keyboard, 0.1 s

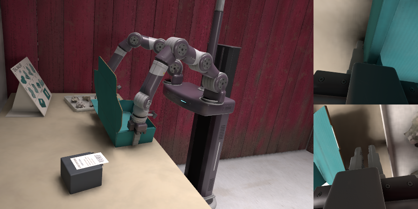R -283 501 1456, 1 84 -55, -42 50 76, 14. L -47 531 1056, -10 98 17, -49 -20 85, 13. Base. Camera 551, 3 30 95, 99 -11 0

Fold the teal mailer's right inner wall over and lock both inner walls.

R> d5 r7 s9 L> k1 l1 x13
